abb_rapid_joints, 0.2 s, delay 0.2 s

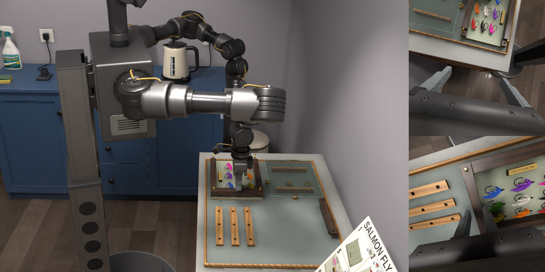R joints 95 29 -124 121 -60 -12 14, 416 -219 891, 0 0 -100, 29 96 0, 27. L joints 94 33 -107 95 -55 19 50, 527 149 972, -12 -43 -90, -96 27 0, 110. Torso joints 795. Base. Camera -80 -1517 1850, 24 84 -48, 96 -26 1
T_ROB_R: MoveAbsJ [95.4,29.0,-124.3,120.9,-59.8,-11.7,14.0], vmax, fine, tool0;
T_ROB_R: g_MoveTo 27.0;
T_ROB_L: MoveAbsJ [93.8,33.0,-107.3,95.3,-54.6,19.4,50.3], vmax, fine, tool0;
T_ROB_L: g_MoveTo 110.0;
Set_torso [795.1];
Set_base [0.0,0.0,0.0];

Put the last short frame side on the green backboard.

T_ROB_R: MoveAbsJ [97.3,33.4,-123.1,113.3,-60.7,-5.4,18.4], vmax, fine, tool0;
T_ROB_R: g_MoveTo 38.0;
